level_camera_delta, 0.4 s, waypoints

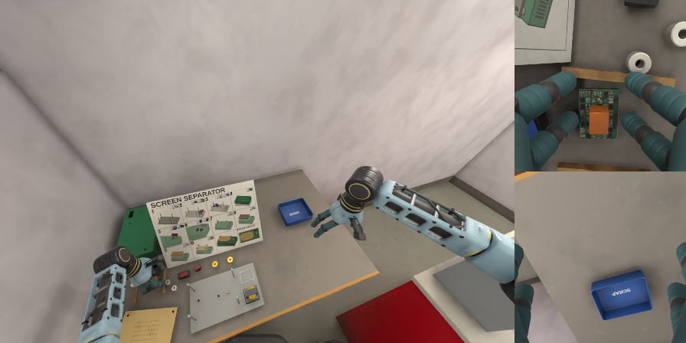R 258 525 282, 0 100 0, -100 0 0, 112, tips 19 -66 131, 19 66 131, -19 66 131, -19 -66 131. L -395 769 210, 19 98 8, 40 -1 -92, 35, tips 19 26 131, 19 -26 131, -19 -26 131, -19 26 131. Base. Head 0 43. Camera 792, 0 68 73, 100 0 0

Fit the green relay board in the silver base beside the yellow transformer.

R500500500t500500500i500500500m500500500r500500500 L500501500500500500478t500489500i500511500m500512500r500488500 B500500500
